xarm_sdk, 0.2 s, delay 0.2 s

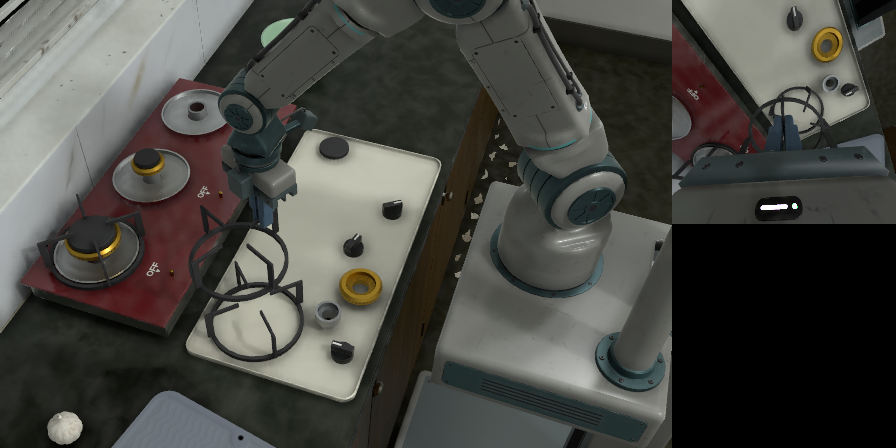R 475 92 182, -1 -1 -100, -90 43 0, 3. Camera 100 828 1067, 22 -64 -74, -94 -34 1
arm.set_servo_cartesian([474.6, 92.5, 182.4, 179.9, -0.4, -115.2])
arm.set_gripper_position(26)

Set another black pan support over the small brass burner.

arm.set_servo_cartesian([565.4, 32.9, 213.9, 180.1, -0.3, -123.1])
arm.set_gripper_position(0)
